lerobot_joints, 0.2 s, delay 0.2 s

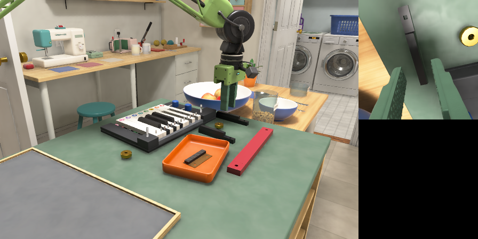R joints -14 50 71 0 59 50, 1007 244 877, 0 0 -100, -58 -81 0, 33. Torso joints 531. Camera 910 -559 1158, -6 93 -37, 100 7 1
{"j1.pos": -14.5, "j2.pos": 50.3, "j3.pos": 70.8, "j4.pos": -0.1, "j5.pos": 58.9, "j6.pos": 50.2, "grip.pos": 32, "t1.pos": 530.8}

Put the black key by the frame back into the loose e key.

{"j1.pos": -14.5, "j2.pos": 51.3, "j3.pos": 71.9, "j4.pos": -0.1, "j5.pos": 56.8, "j6.pos": 50.2, "grip.pos": 21, "t1.pos": 530.8}
